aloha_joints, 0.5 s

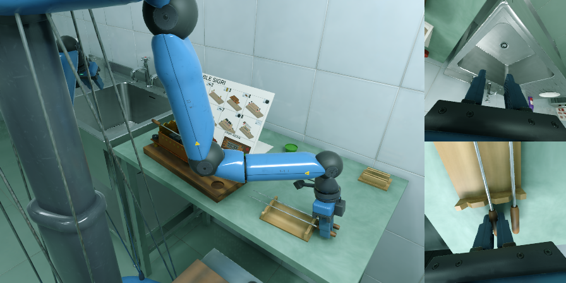R joints 74 5 90 -5 -87 33, 177 -625 26, -5 -16 -99, 96 -28 0, 12. L joints 19 -9 146 4 -102 -5, 418 316 275, 56 12 -82, -21 98 0, 36. Torso joints 830. Base. Camera -522 -521 704, 81 29 -51, 34 -94 0
[0.330, -0.154, 2.546, 0.066, -1.780, -0.081, 0.38, 1.288, 0.088, 1.567, -0.093, -1.510, 0.570, 0.13, 0.830, 0.000, 0.000, 0.000]

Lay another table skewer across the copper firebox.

[0.333, -0.153, 2.544, 0.068, -1.780, -0.083, 0.38, 1.202, 0.051, 1.751, -0.094, -1.653, 0.557, 0.00, 0.830, 0.000, 0.000, 0.000]
